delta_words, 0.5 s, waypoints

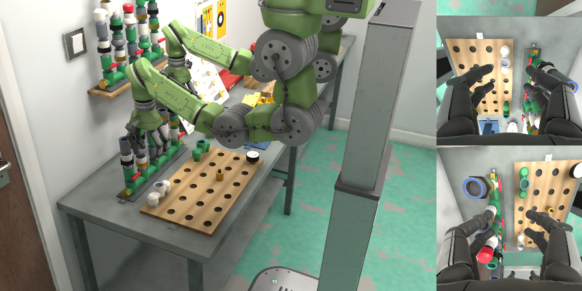R -141 670 1359, -1 100 0, 90 1 -44, 57, tips 18 -36 146, 18 36 146, -18 36 146, -18 -36 146. L -214 705 1110, -1 100 1, -89 -1 45, 56, tips 18 35 147, 18 -36 147, -18 -36 147, -18 36 147. Base. Camera 904, 0 53 85, 100 0 0

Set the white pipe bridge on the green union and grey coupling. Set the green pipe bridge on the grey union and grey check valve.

R right 75 down 67 away 44 tipaway 0 open 1t500499500i500500500m500501500r500500500 L right 10 down 101 near 8 tipnear 1 ccw 1 open 1t500500500i500499500m500500500r500500500 B500500500
